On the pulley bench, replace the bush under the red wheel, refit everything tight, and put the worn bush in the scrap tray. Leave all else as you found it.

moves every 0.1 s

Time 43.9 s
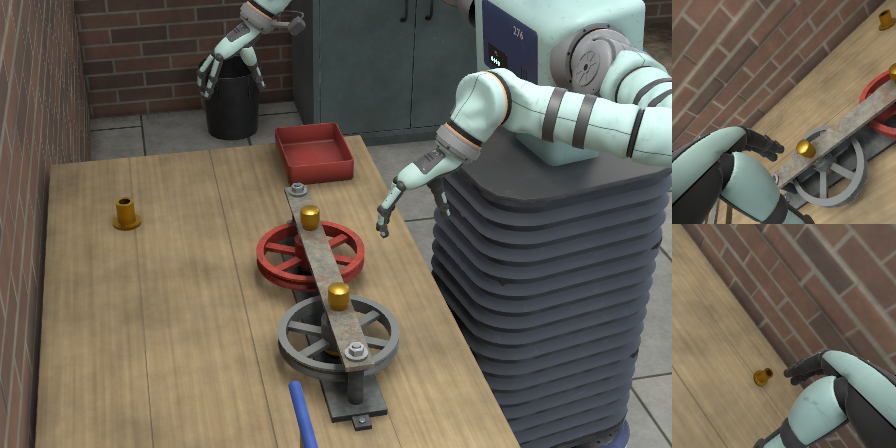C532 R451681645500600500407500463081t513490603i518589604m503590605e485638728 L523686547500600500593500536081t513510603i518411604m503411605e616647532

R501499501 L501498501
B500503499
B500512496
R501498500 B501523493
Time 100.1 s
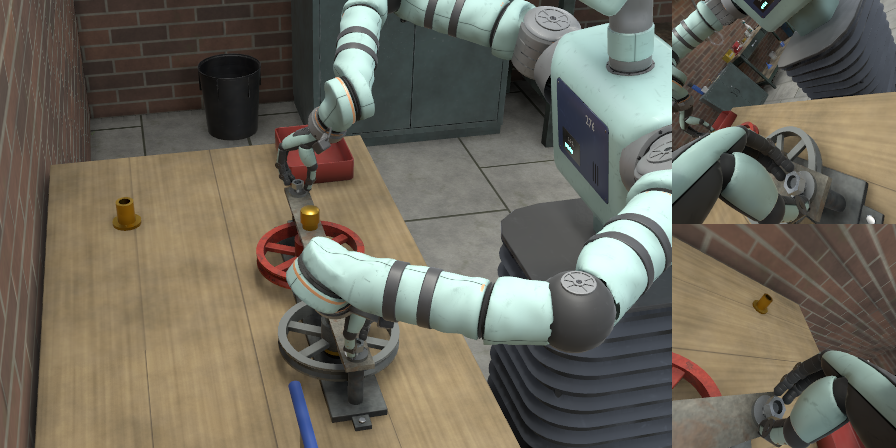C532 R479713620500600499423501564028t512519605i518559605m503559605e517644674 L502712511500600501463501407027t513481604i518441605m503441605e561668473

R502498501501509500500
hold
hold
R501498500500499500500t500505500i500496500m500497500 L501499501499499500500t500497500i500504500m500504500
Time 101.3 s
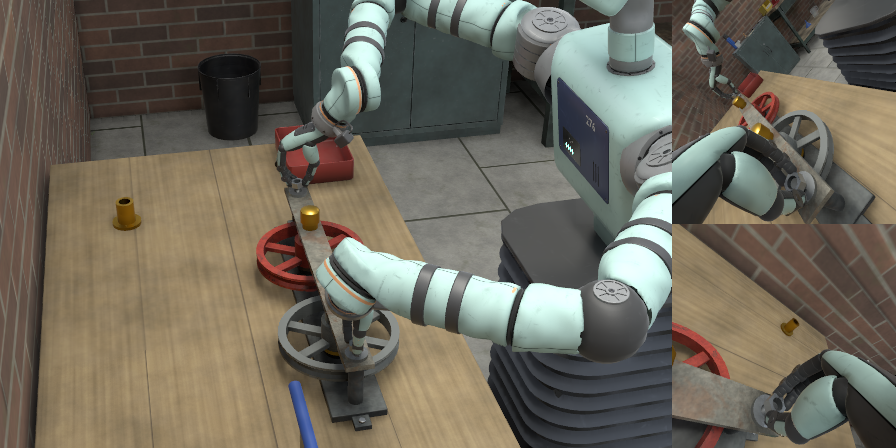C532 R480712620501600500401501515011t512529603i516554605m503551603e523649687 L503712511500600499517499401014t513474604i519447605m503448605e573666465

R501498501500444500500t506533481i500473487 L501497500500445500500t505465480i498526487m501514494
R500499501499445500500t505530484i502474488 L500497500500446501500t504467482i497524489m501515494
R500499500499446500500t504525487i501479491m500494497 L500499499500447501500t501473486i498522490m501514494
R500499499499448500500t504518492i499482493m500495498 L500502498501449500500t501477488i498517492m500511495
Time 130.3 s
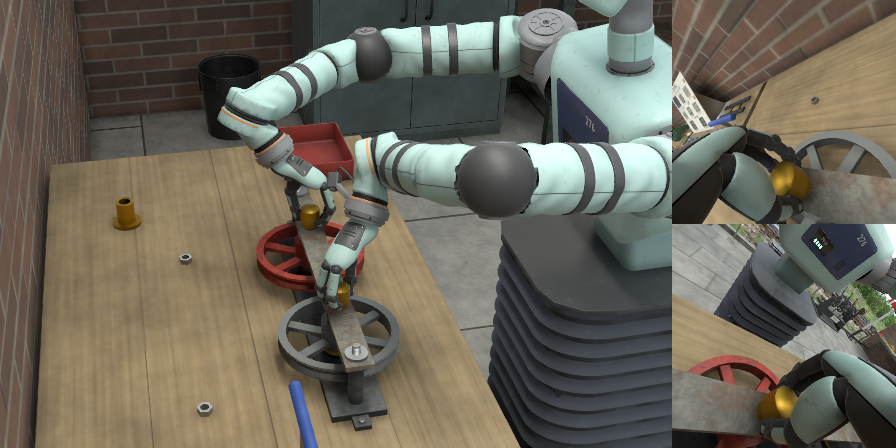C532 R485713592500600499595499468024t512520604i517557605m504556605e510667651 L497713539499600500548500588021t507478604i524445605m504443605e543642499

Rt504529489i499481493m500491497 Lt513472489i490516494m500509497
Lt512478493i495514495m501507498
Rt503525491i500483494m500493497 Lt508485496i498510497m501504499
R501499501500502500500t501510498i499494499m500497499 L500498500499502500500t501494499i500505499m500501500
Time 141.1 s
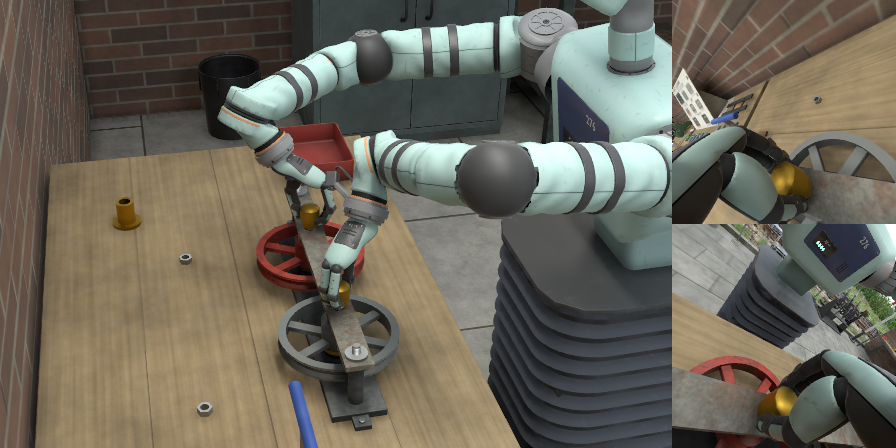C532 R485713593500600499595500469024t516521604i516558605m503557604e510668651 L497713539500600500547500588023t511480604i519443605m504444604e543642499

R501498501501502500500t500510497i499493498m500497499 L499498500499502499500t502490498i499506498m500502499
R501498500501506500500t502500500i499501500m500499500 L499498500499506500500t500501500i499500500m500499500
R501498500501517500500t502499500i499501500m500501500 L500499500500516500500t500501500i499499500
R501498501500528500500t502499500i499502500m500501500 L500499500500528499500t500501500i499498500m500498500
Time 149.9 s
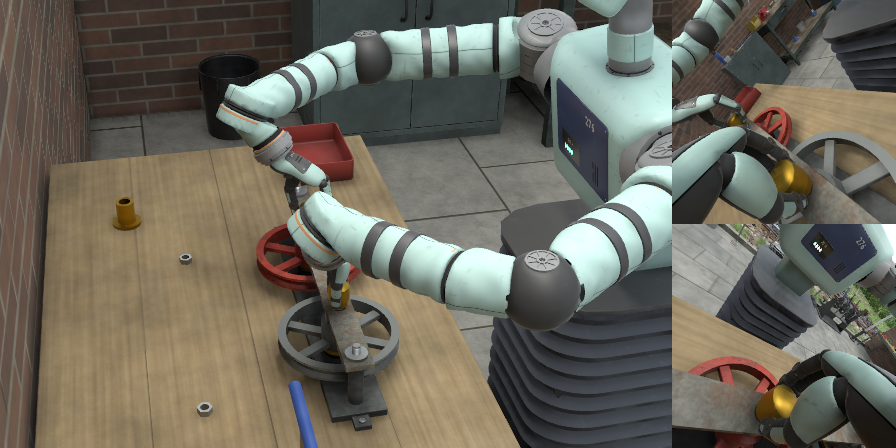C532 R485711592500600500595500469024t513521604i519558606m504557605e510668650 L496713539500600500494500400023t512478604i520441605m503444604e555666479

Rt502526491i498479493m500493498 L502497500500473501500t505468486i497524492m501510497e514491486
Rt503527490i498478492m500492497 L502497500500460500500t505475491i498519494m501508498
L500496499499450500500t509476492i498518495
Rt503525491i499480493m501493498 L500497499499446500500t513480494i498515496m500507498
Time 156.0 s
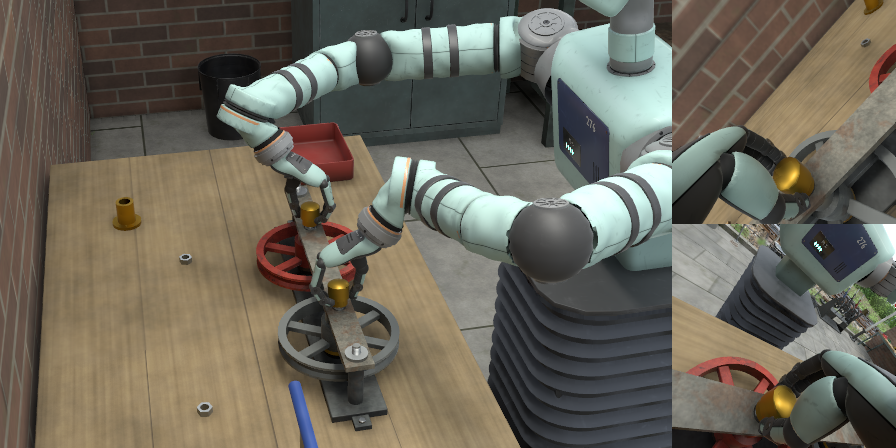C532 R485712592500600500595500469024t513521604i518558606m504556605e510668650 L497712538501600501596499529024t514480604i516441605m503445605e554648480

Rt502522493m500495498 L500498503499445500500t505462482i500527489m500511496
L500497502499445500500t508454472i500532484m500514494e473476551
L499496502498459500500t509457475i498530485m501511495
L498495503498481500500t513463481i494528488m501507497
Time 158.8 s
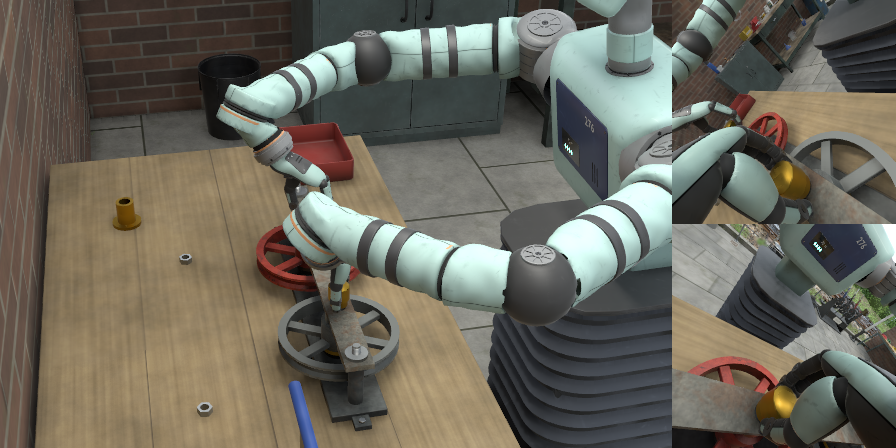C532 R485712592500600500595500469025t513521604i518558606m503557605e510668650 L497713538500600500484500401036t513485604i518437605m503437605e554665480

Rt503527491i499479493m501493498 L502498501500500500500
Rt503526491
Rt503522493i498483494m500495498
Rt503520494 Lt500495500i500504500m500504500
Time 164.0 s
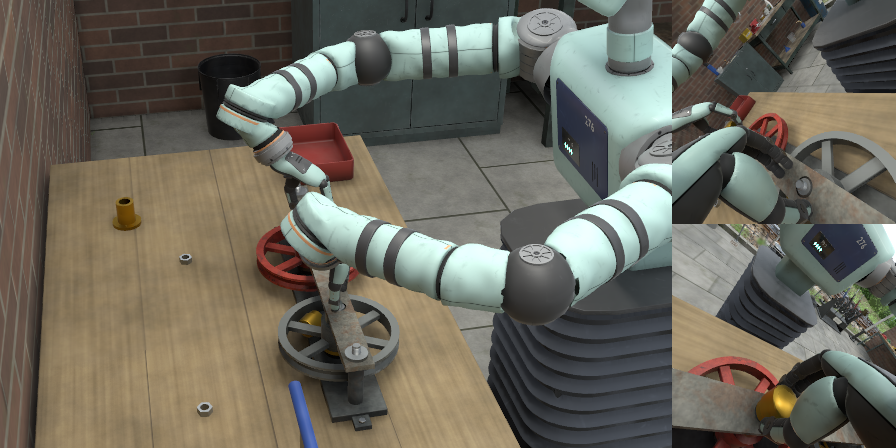C532 R485712592500600500595500469024t513521604i519558606m503557605e510668650 L496713539500600501484501401035t513485604i518437605m503437605e553665480

Rt503526490
Rt503521493i498482494m501495498 L501498500
R501496500500502500500t502519494i500484495 L501490501
R501492501500506500500 L502481500500498500500
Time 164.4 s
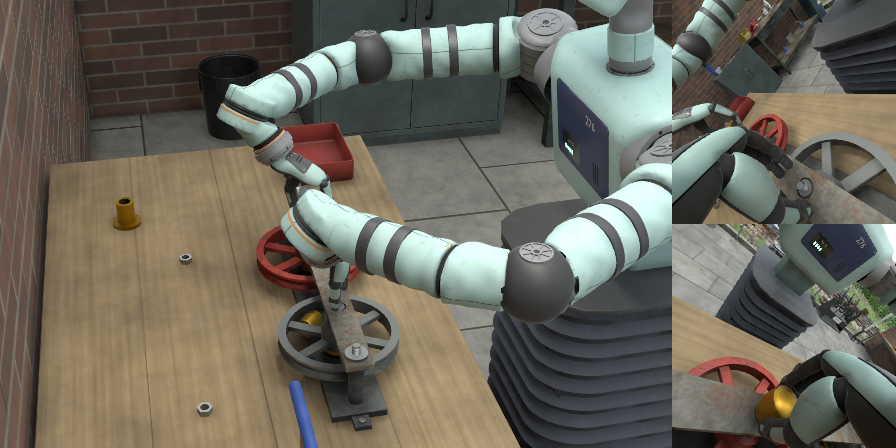C532 R485711592500600500595500467025t513520604i517558606m504556605e510668650 L496711539500600500484500401035t513485604i518437605m503437605e553664480

R502488501500517500500t502519495m501496499 L503479491499483500500
R501487501500528500500t502520494 L505482482499465500500
R493490500500529500500t502524492i498481494m500494498 L508488477500454501500
R483495499499526500500t503528490i498479493m500493498 L508493474500450501500
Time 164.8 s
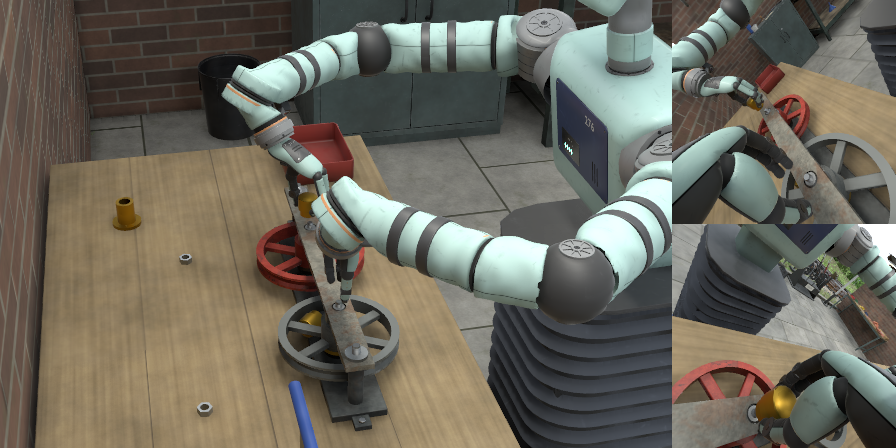C532 R483707592500600501578500438025t513520604i518558606m504557605e511667658 L498704532500600499529499404035t513485604i518437605m503437605e564658470

R472498498499533501500t504533486i499475490m500491496 L507496473501449500500e536475479
R463499498500544501500t504534485m501490496 L506498474501449500500
R460499499500550500500t504533486 L507498475500449500500
R462500500499551501500t506529488m500492497 L507498476500449500500
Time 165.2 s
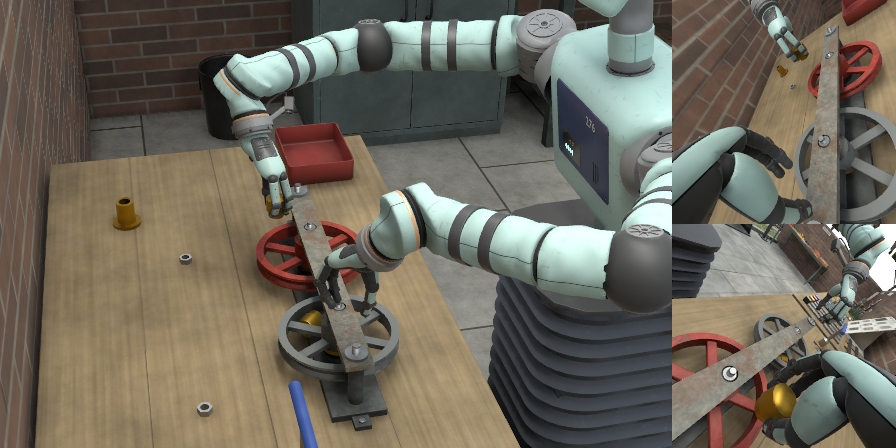C532 R468707591501600501528500404021t509523603i528555605m504556605e512667662 L501704520500600499588499452035t513485604i518437605m503437605e578647463

R465504500499552502500t508525491i489479491m500493498 L506498476500453500500
R467509499499552501500t510520494i489482493m500495499 L506498477500459501500
R472517498499552501500t511517495i491484494m500496499 L504498481500469501500
R477524498499552501500t509516495i496486495m501497499 L503499486499479500500
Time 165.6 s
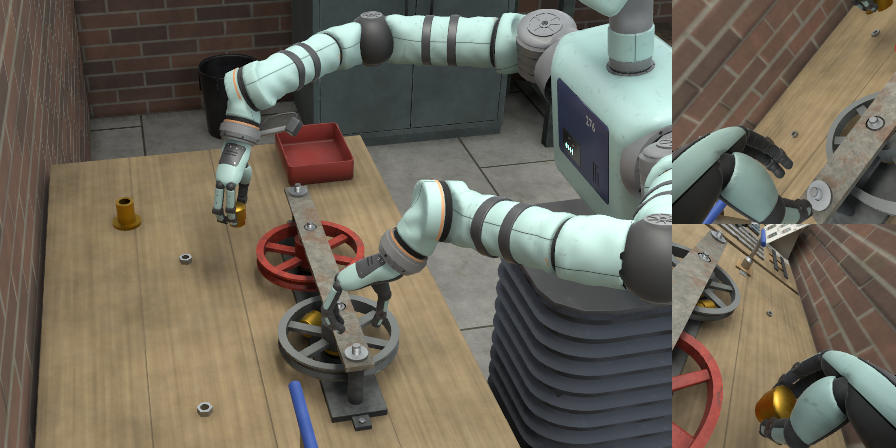C532 R454712590501600500452500412024t513520604i519557606m504555605e513665666 L503703510499600501599501511035t513485604i518437605m503437605e581645462

R483530499499550501500t505516495i497487496m501499499 L502499493499489499500
R489534500499548501500t501516496i498487496
R494532500499541502500t499521494i499483495m500498499
R498528500500531502500t500531488i500477492m500493498
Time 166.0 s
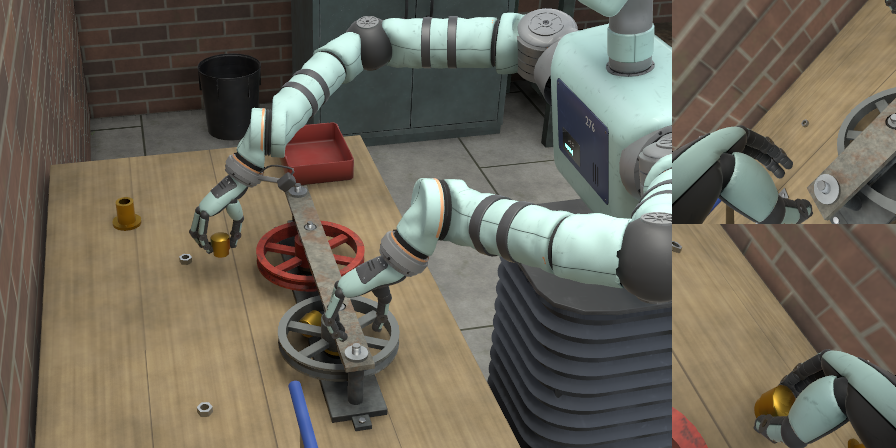C532 R448726590500600498407499464025t517520604i517558605m504556605e511666660 L503704508500600500598500521035t513485604i518437605m503437605e580644463

R501522501501518501500t502540480i500470487m500489496
R501517501m500488495
R501514501i499469486m500487495 L501498501
R502511501500500500500t501537482i499471488m501489496
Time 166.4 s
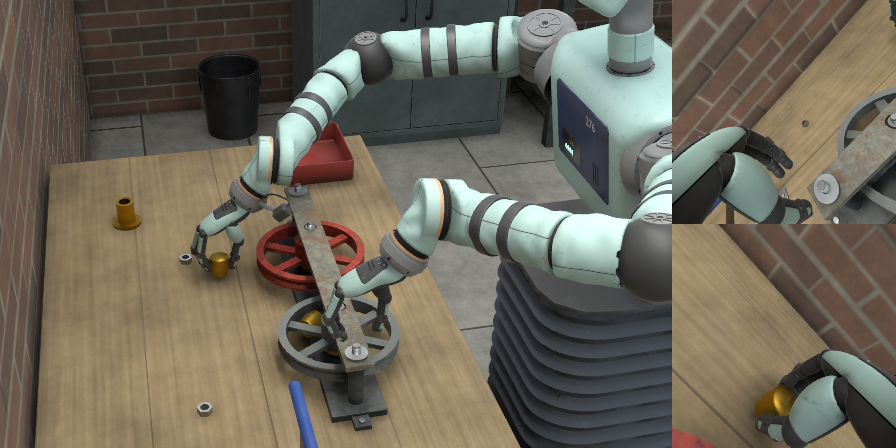C532 R447735590499600499402499479023t517521604i517558606m503555605e511671656 L503704508500600500598500520035t513485604i518437605m503437605e580644463

R502506501t500533486i499474490m501490497
Rt499529489i498477492m501492498
Rt500524492i495480493m500494499
Rt504517495i492484495m500497499
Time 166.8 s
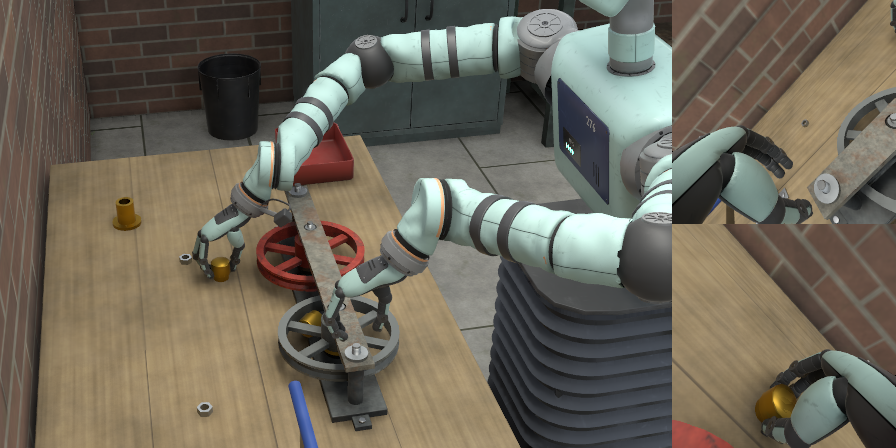C532 R448737590499600499402498479023t511521604i520558606m504556605e511672655 L503703508500600500598500520035t513485604i518437605m503437605e580644463

Rt505513497i496487496m501497499
Rt505510498i498490497m501498499
hold
Rt502514497i499488497
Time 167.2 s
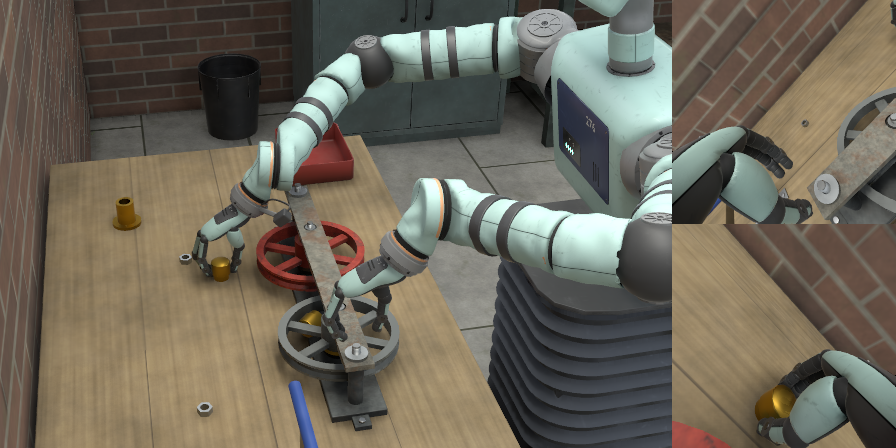C532 R448737590499600499402499479025t514519605i517558606m504556605e511672655 L503704508500600500598500520035t513485604i518437605m503437605e580644463

Rt502521494i500483495m500495498
Rt503532487i499476491m500491496
Rt504540481i499470487m500488495
Rt504539481
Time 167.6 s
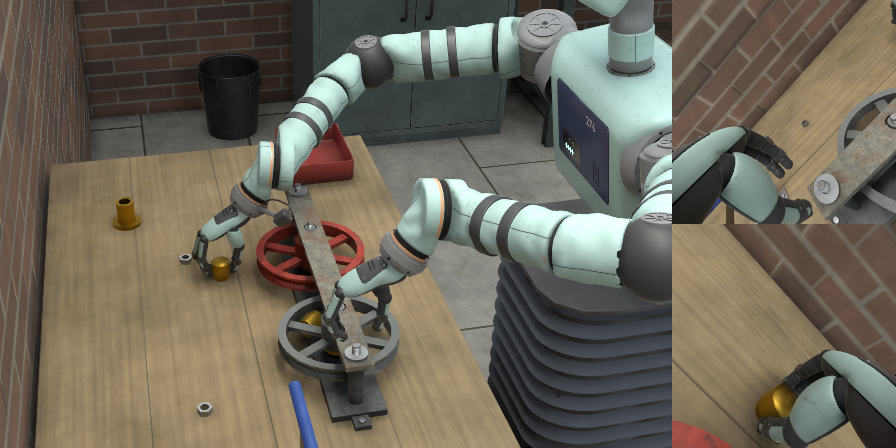C532 R448737590499600499402499479024t514521604i515558605m503555605e511672655 L503704508500600500598500520035t513485604i518437605m503437605e580644463

Rt501523493i501483495m501494498
Rt500502500i499498500m501500500
R501499500500499500500t500498500i499501500m500501500
Rt500498500i500501500m500502500
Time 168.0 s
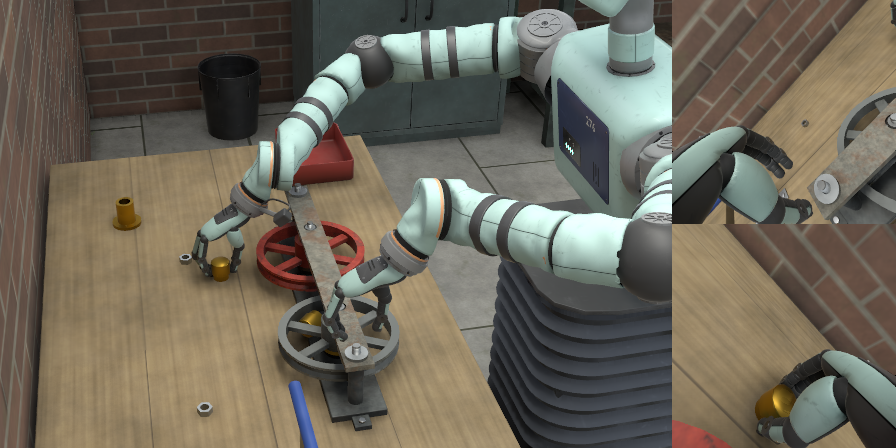C532 R448737590499600499402499479027t514519605i517560606m504556605e511672655 L503703508500600500598500520035t513485604i518437605m503437605e580644463

R501500501t500498500i500502500m500502500
Rt500498500i500502500m500503500
R501493501t500492500i500508499m500509500
R502482501500501500500t499492500m500510500
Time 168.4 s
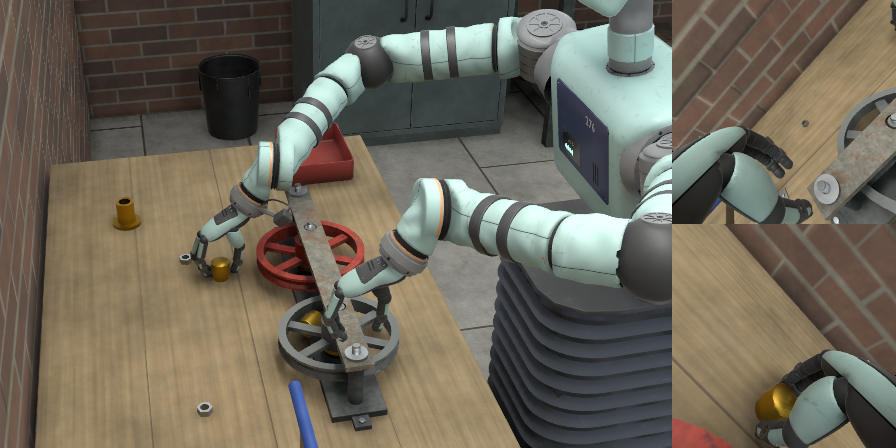C532 R447736590499600499402499478033t514516605i517563606m504560605e511672656 L503704508500600500598500520035t513485604i518437605m503437605e580644463

R502476501t499494500 L501498501
R501476500t499498500i501502500
R501482500
R501490500
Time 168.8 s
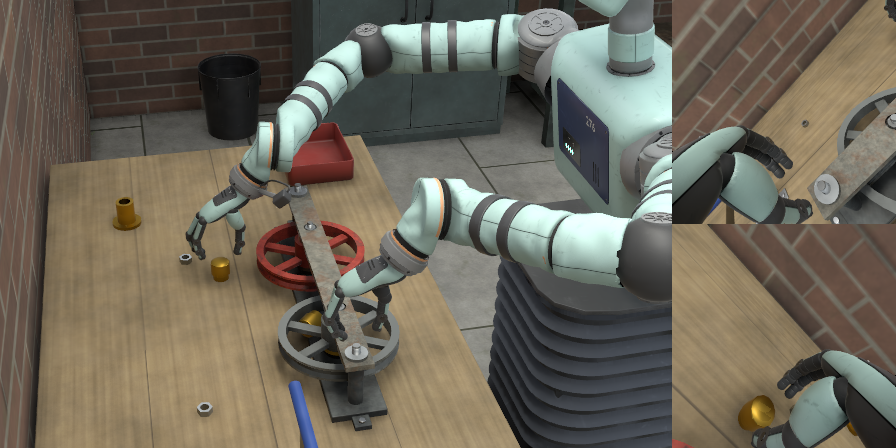C532 R448728590499600499402499479046t513510605i518568605m504568605e511667657 L503703508500600500598500520035t513485604i518437605m503437605e580644463

R501497501
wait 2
Li500499500
Lt500505501i499493501m500506497
Lt500514501i498484501m501521482
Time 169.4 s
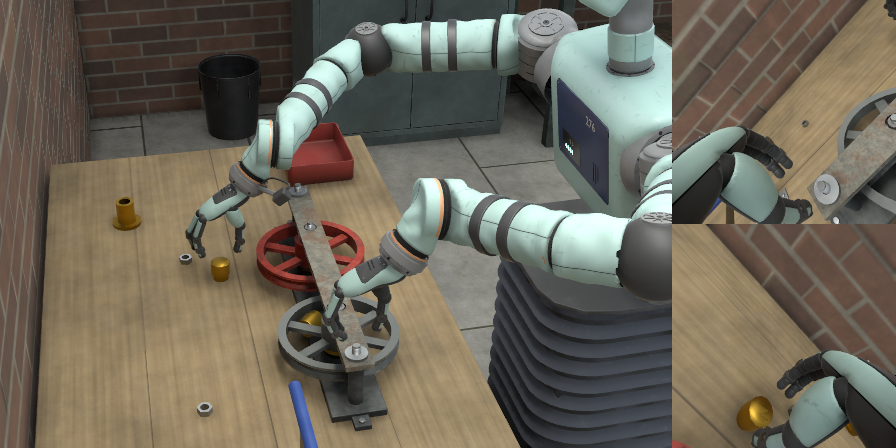C532 R448727590499600499402499479045t513510605i518568605m504568605e511667657 L503703508500600500598500520036t513485605i518436606m503438605e580644463

Lt500522500i496478499m501524469
Lt500521498i496481497m501518464
Lm501508477
Lm501501488
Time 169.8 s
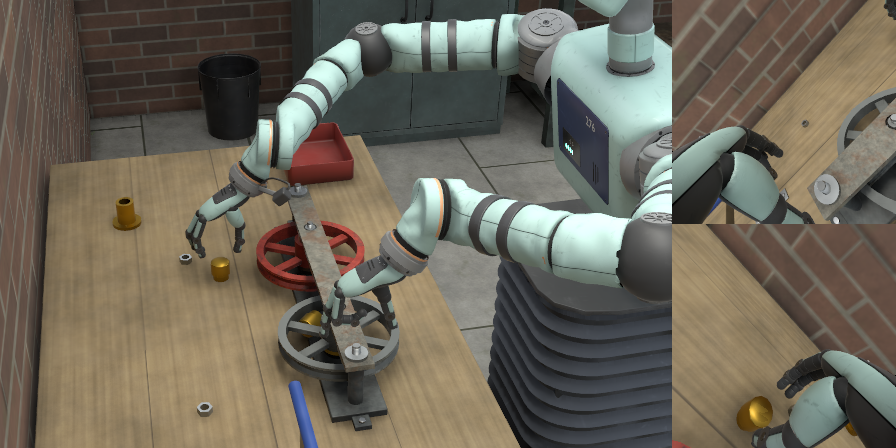C532 R448727590499600499402499479045t513510605i518568605m504568605e511667657 L503703508500600500598500520057t512508604i513413604m505463569e580644463

Lm501501494
Li500499500
hold
hold
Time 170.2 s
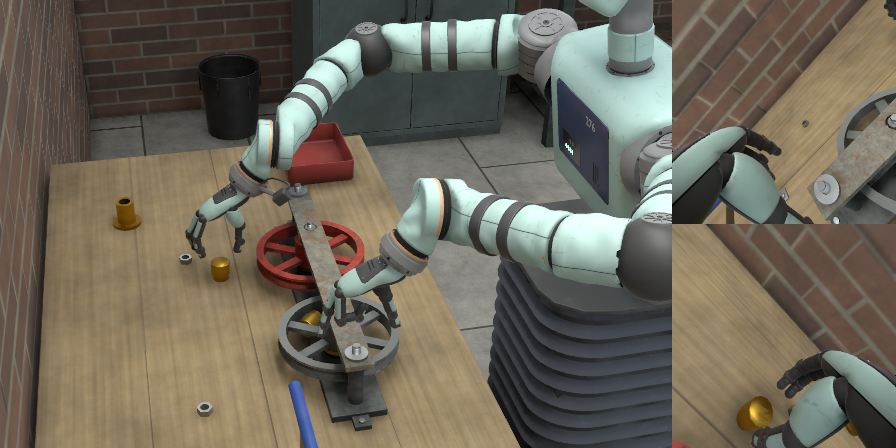C532 R448727590499600499402499479045t513510605i518568605m504568605e511667657 L503703508500600500598500520060t512510603i513411604m506464563e580644463

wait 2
Rt500497500i499504501m500494498
Rt500490501i498511501m500479487
Rt500483499i496517499m501470470
Rt500482498i496516497m502476464
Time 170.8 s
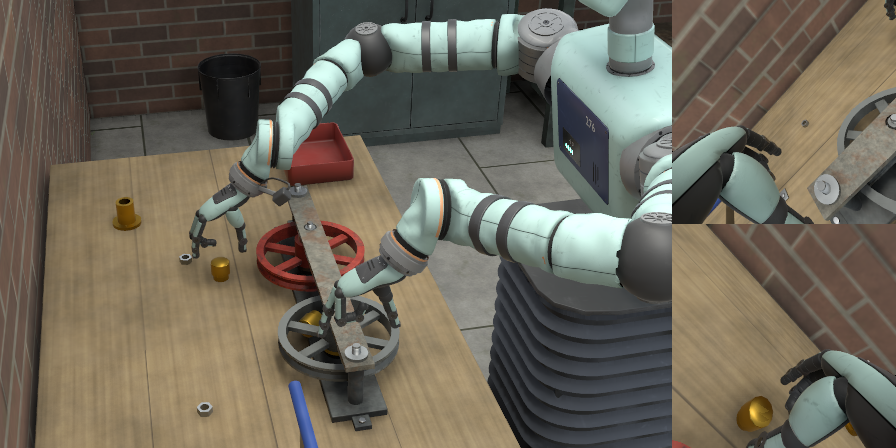C532 R448727590499600499402499479049t513502605i516578606m504548593e511667657 L503703508500600500598500520060t512510603i513411604m506464563e580644463

Ri497511498m502488471
Rm501497484
Rm500499493
hold
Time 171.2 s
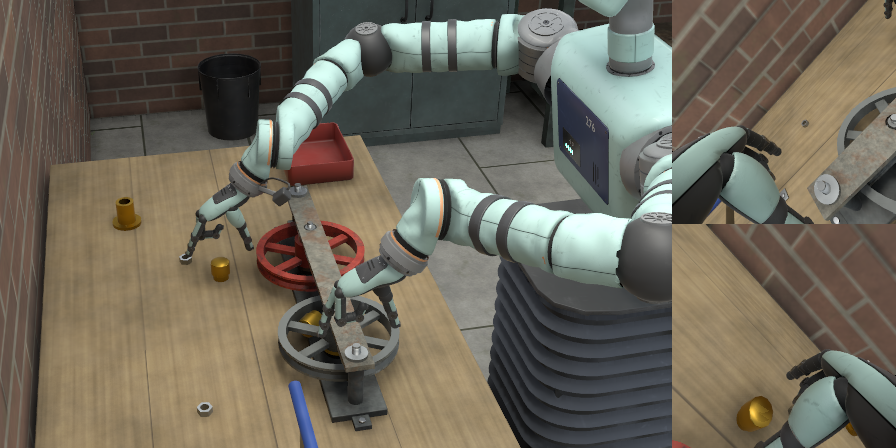C532 R448727590499600499402499479061t513490603i513589604m505536563e511667657 L503703508500600500598500520060t512510603i513411604m506464563e580644463

hold
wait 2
Rt500508501i500492501 L501499501500499500500t501493501i500508501
R501496501500499501500t500512498i500486494 Lt501489498i500515493
R501487501t500515492i500484490 L501498501500499500500t500486492i500517489
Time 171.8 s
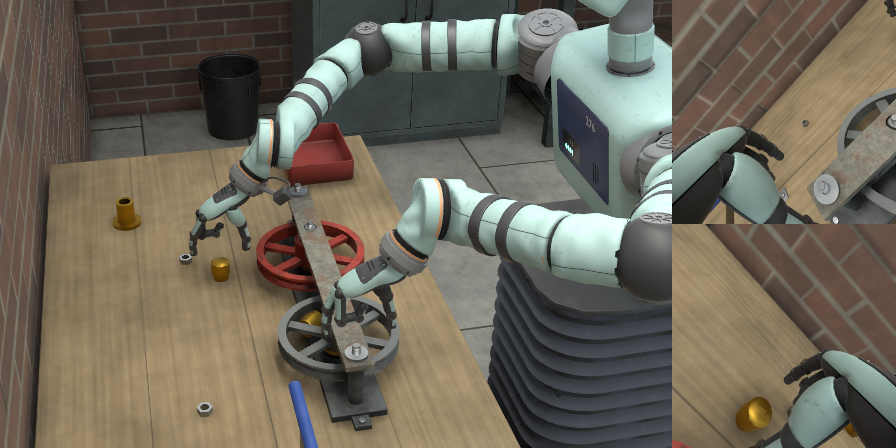C532 R448726590498600499402498478046t513499603i513577603m505536562e511667657 L503704508500600500598500521046t513502604i513423602m506464563e580644463

R503475503500501500500t500513488i500489489 Lt500487488i500511488
R509461509t500515497i500491501m500500499e501476511 Lt500485495i500508501m500500499
R517453516t499499498i499500498m500501500 Lt500500498i500500498
R528461528500500499500t500500496i500500496 Lt500500496
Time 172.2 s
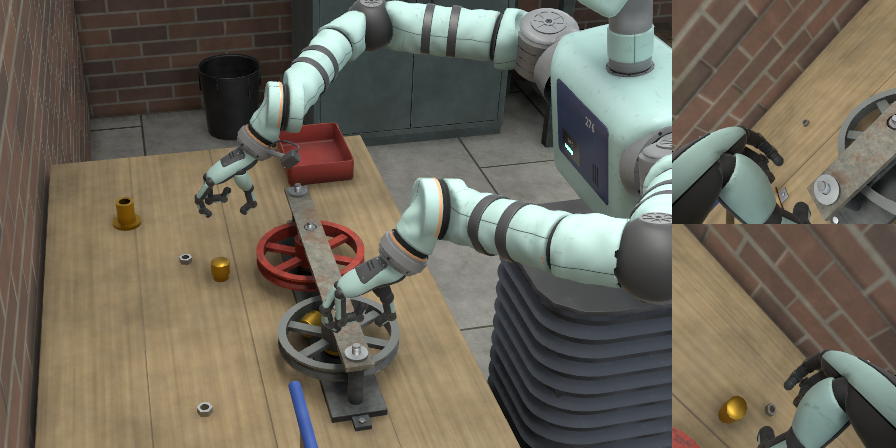C532 R453710595498600499402498479031t513510597i513569597m505537562e512657664 L503704508500600500598500522030t513490596i513431596m506464562e580644463

R537475539t501510496i502489495m500500499 Lt500490497i501511495m500500499
R541488544501500499500t500497498i500502498m500499500 Lt500502498i500499498m500500501
R542496544t500500499i500500499 L501499501t500499499i500501499
R539501541501500498500t500494498i499506499m500500501 L500505501t500506498i499493499m500500501
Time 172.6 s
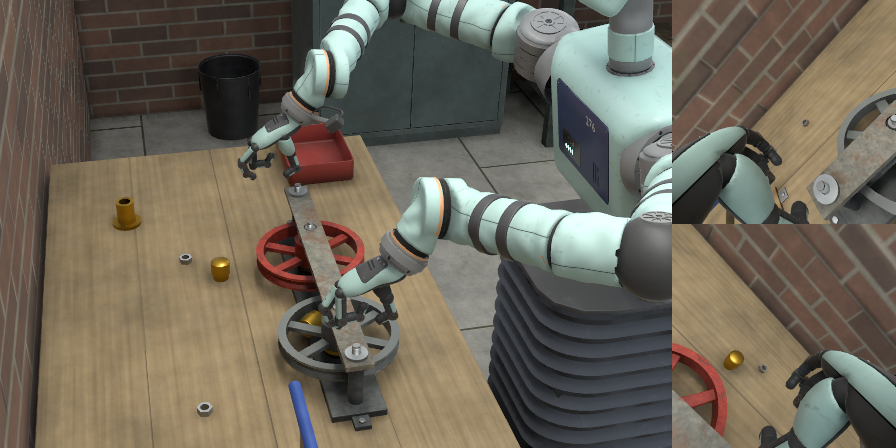C532 R470706613498600499402498479030t513510593i513568593m505536562e521651684 L503704509500600500598500522028t513489593i513433592m506464563e580644463

R534503535 L501511500500501501500
R525506525 L501512500
R515507515 L501509500i500499500
R507504507 L501505500
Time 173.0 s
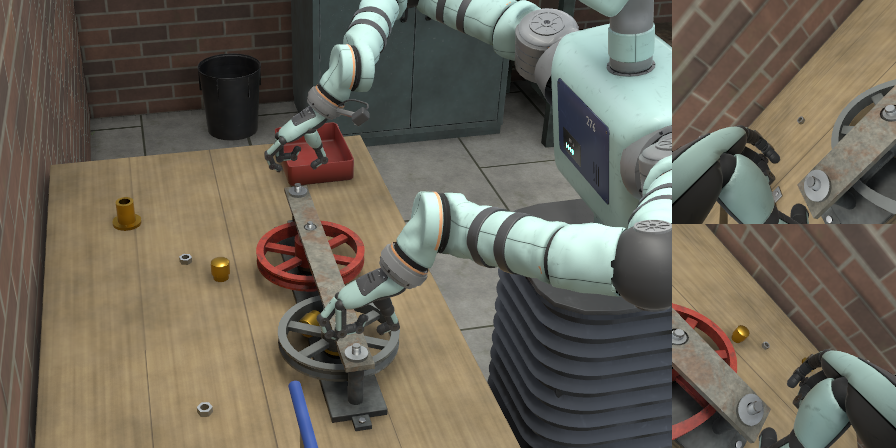C532 R479709623499600500402499479032t513508592i513570592m505537563e530649695 L503709509500600500598500521032t513492592i513430592m506464563e579647463

hold
L501499500
hold
L501498500
R501499500
L501498499
hold
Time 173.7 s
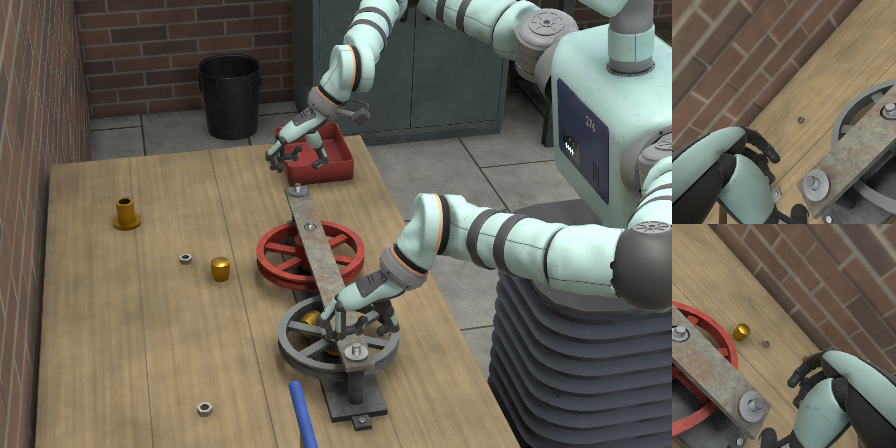C532 R479709623500600500402500479032t513508592i513570592m505537563e530650696 L503709508500600500598500521033t513492592i513430592m506464563e579647462

hold
hold
R501508500 L502508500
R500518500 L502518501
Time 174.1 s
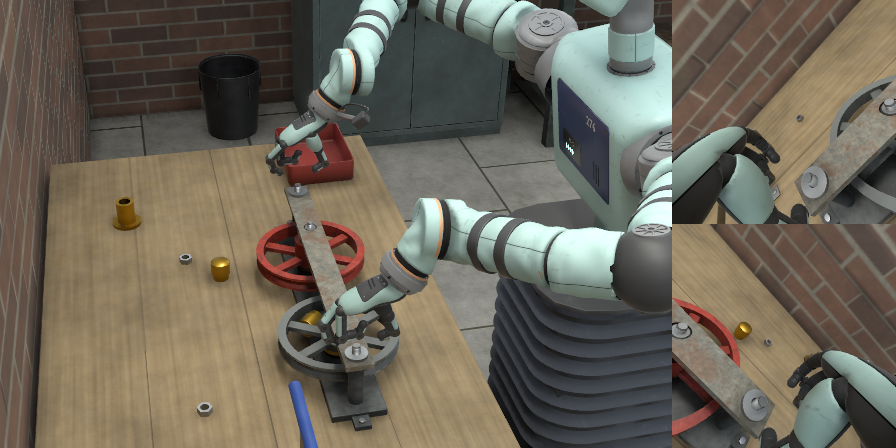C532 R479712623500600500402500479032t513508592i513570592m505537563e530650696 L503712508500600500598500521033t513492592i513430592m506464563e579648462

R500522500 L501523501
R500522501e496509497 L501522500
R501516500 L501516500
R502509500 L502509500500500500500
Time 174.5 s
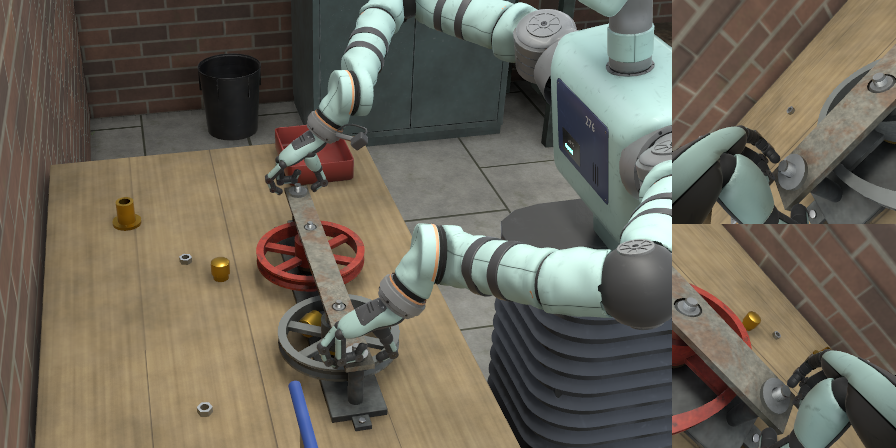C532 R479720622500600500402500479033t513508592i513570592m505537563e528654695 L503721508500600500598500521033t513492592i513430592m506464563e577653462

R502504501 L502504500
hold
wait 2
Rt500505499i500496499 Lt500495499i500505500
R501499500
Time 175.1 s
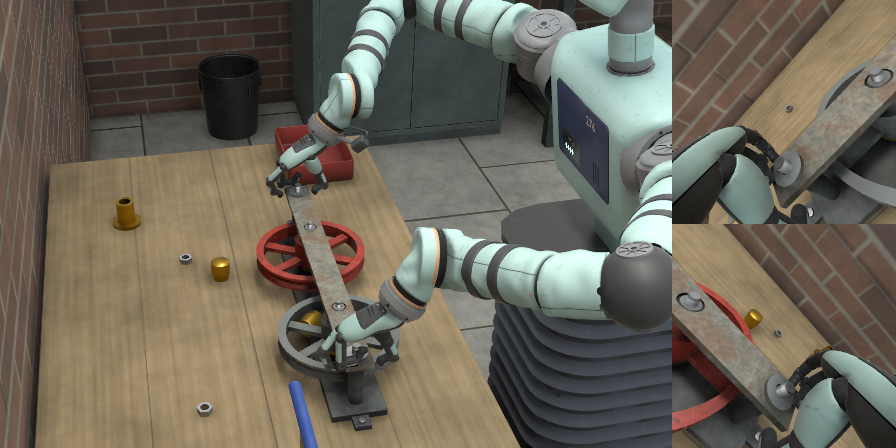C532 R479721623500600500402500479032t513509592i513569592m505537563e528655695 L503722508500600500598500521032t513491592i513430592m506464563e577654462

hold
Rt500504499i500495500 Lt501496499i501505499
Rt500504499 Lt501496500i501505500
Rt500504500i500499500 Li500503500
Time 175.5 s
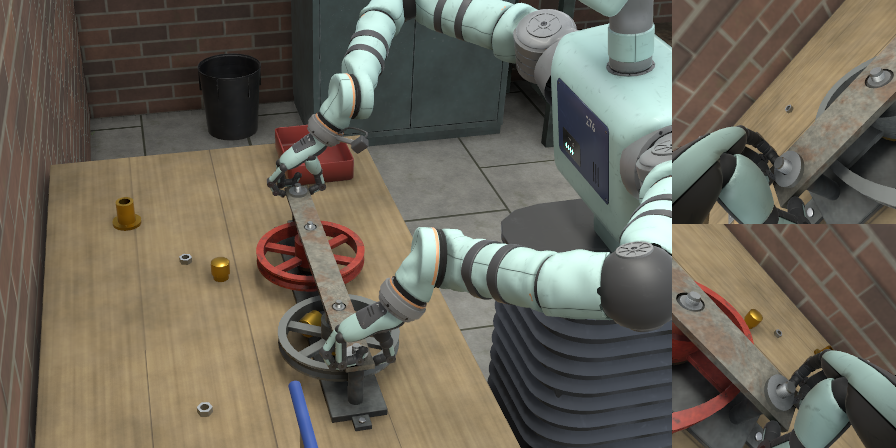C532 R479722623500600500402500479024t513515590i513564592m505537563e528655695 L503721508500600500598500521023t514486591i514436592m506464563e577654462

Rt500501500i500497499 Lt499499500i500503499
Rt501509498i502489496m500500498 Lt500491498i502510496m500500498
Rt501516496i503482493m500500497 Lt501483495i503517492m500500497
Rt502519494i504481491 Lt502481494i504519491
Ri504481492m500500497 Lt502481494i503519492m500500497
Rt502520493m500500497 Lt502480494m500500497
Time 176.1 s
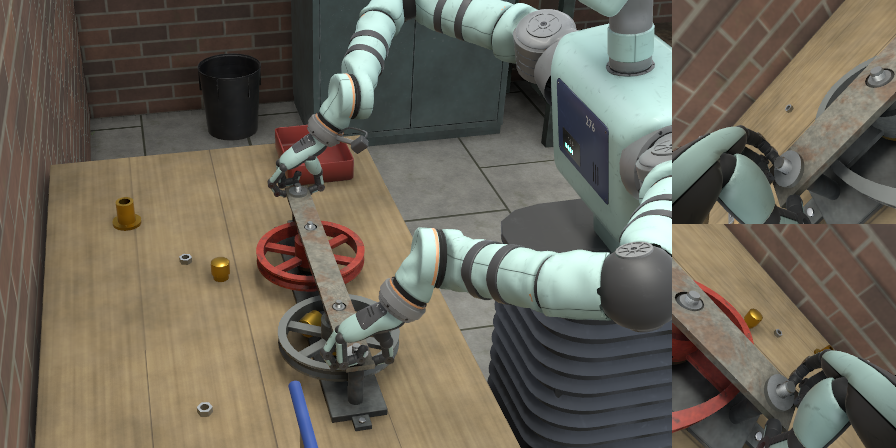C532 R479722623500600500402500480021t514516590i515562591m505537559e528655695 L503722508500600500598500521020t513484590i514438591m506464559e577654462

Ri502481492
R501498499m500500497 Lm500500497
hold
hold
Rm500500498 Lm500500498
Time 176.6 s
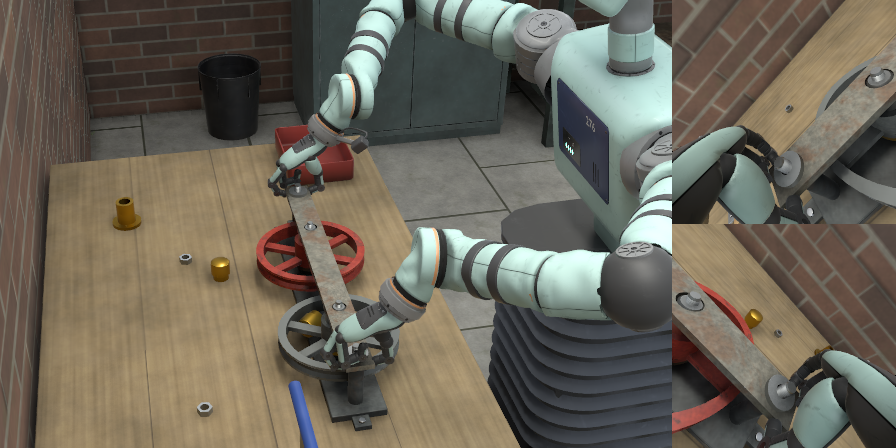C532 R479722623500600500402500479021t513516590i514562591m505537555e528655694 L503722508500600500598500521020t513484590i514438591m506463555e577654462

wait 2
Rm500501498 Lm500499498
R501496500 L501497501
R501494500 L501494501
R501493500 L501493500
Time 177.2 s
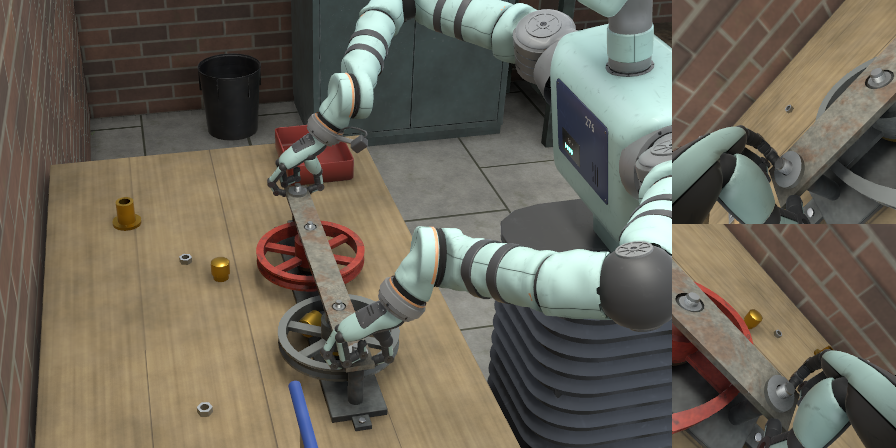C532 R479721623500600500402500479021t513516591i514562591m505538553e528655695 L503721508500600500598500521021t513484591i514438591m506462553e577653462

hold
L502495501
hold
hold
hold
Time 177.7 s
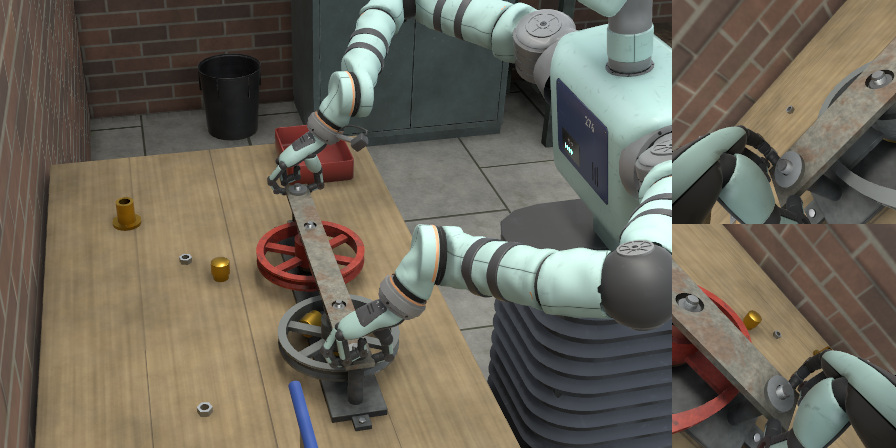C532 R479721623500600500402500479021t513516591i514562591m505538553e528655695 L503720508500600500598500521021t513484591i514438591m506462553e577653462

R502490500 L501490500
R502483500 L502483500
R502479500 L502480501
R499476500 L499479500
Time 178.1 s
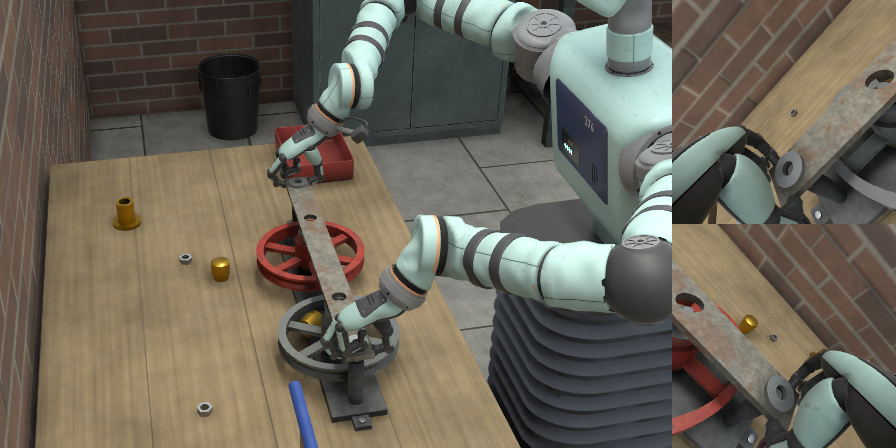C532 R479716623500600500402500479021t513516591i514562591m505538553e529652695 L503716508500600500598500521021t513484591i514438591m506462553e578651462

R488478497 L488478497
R475482494 L475481495
R464489492 L464488493e479498511
R459493491 L459493491
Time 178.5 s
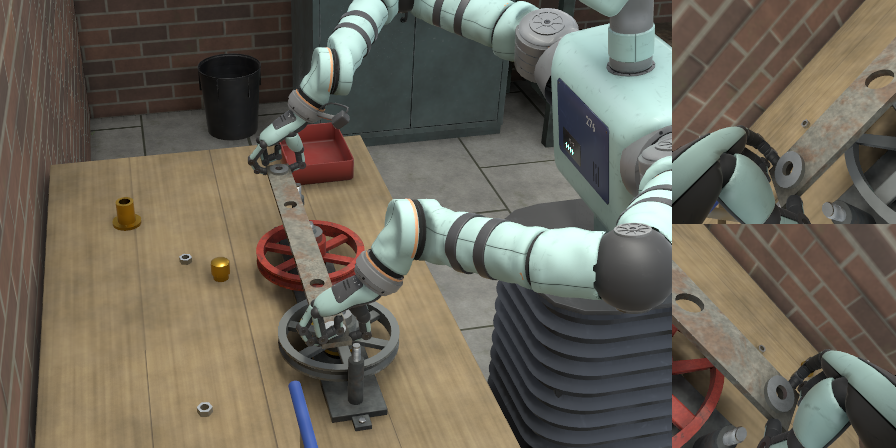C532 R468709620501600500402501479021t513516591i514562591m505538553e526651691 L493710506500600500598500521021t513484591i514438591m506462553e573649465

R459495491 L458495491
R459496491 L459495491
R460496492 L460495491t503480493
R460497492 L460497492
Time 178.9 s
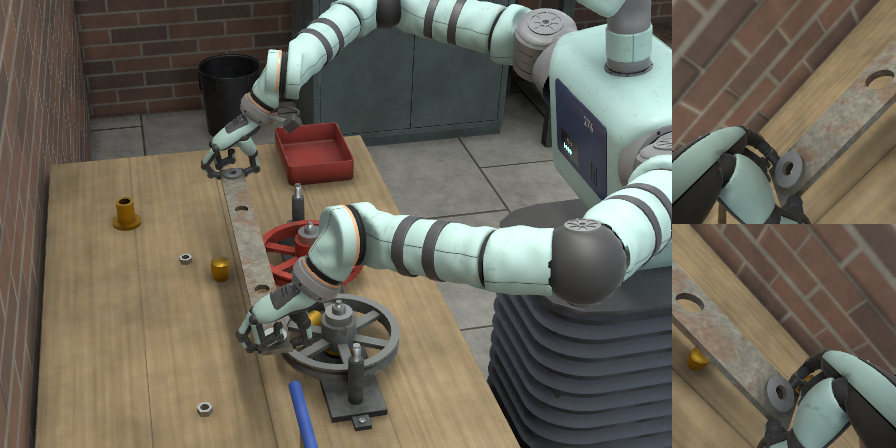C532 R449709616501600500402501479021t513516591i514562591m505538553e519654680 L474709502501600500598499521021t513484591i514438591m506462553e562652472

R461504492 L461503492
R464512492 L464511492
R471522493e489520466 L471522493
R479531495e492523468 L478531495
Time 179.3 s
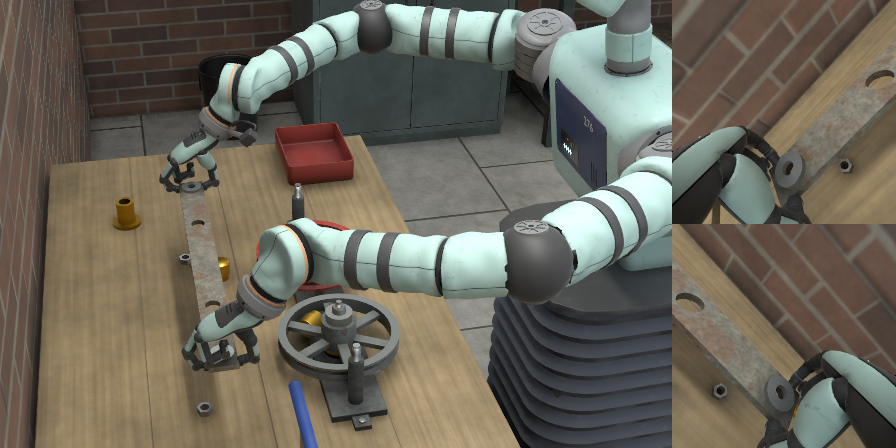C532 R433716613501600500402501479021t513516591i514562591m505538553e513661666 L457716499501600500598499521021t514484591i514438591m506462553e551659482

R487536497e495526473 L486536497
R494536499e498526478 L494537498
R499531500e499522482 L499531499
R502523501e499517486 L501523500
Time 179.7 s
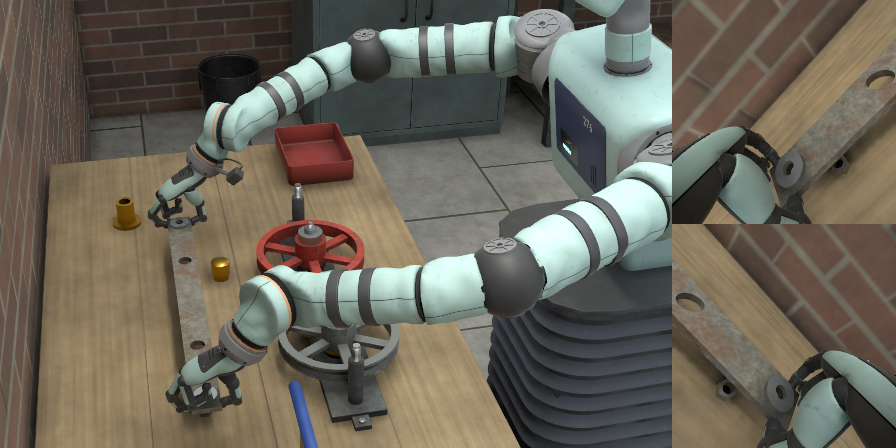C532 R428732612501600500402501479021t514516591i514562591m505538553e512671658 L452732498501600500598499521021t514484591i514438591m506462553e547669489

R503515501e500513489 L503515500499500501500
R503509501e500510490 L503508501
R503505501e499508491 L503505500
R503504501e500507492 L503504501
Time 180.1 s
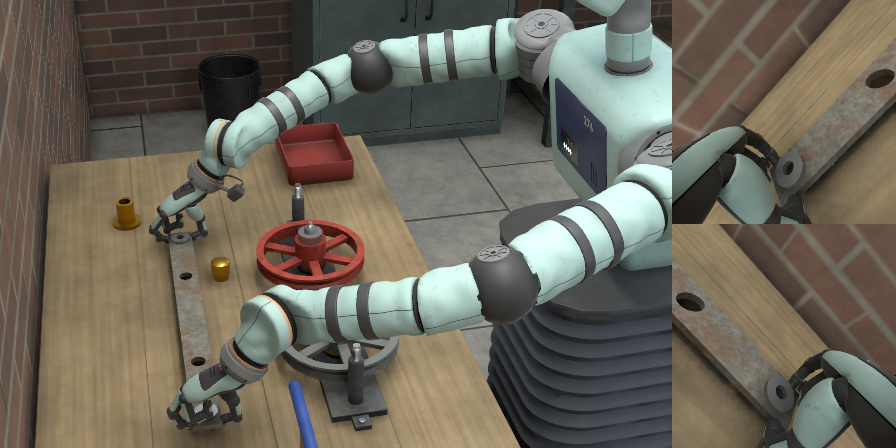C532 R428739612500600500402500479021t514516591i514562591m505538553e512674656 L452739497500600500598500521021t514484591i514438591m506462553e546673491

R503501501e499505493 L503501501
hold
hold
hold
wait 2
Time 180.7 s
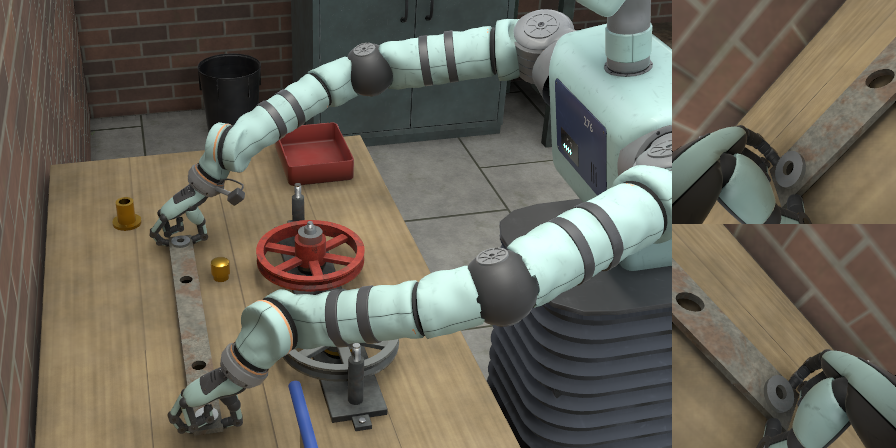C532 R428740612500600500402500479021t514516591i514562591m505538553e512675656 L452740498500600500598500521021t514484591i514438591m506462553e546674491

R505494501 L504495500
hold
L504495501
hold
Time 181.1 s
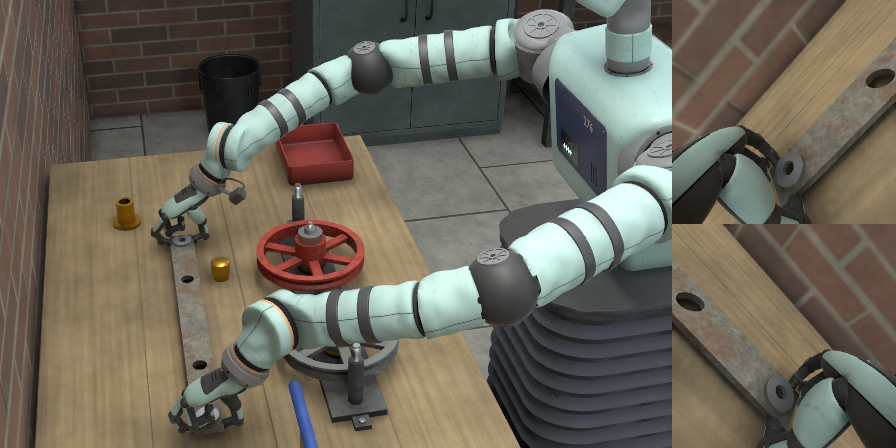C532 R428740612500600500402500479021t514516591i514562591m505538553e512675656 L453740498500600500598500521021t514484591i514438591m506462553e546674490

hold
Rt502518493i503482493 Lt502482493i503517493
R503497500500499500500t500508498i501491498 L503497501500499500500t501491498i501508498
Rt500499500i500499500 Lt500501500i500501500
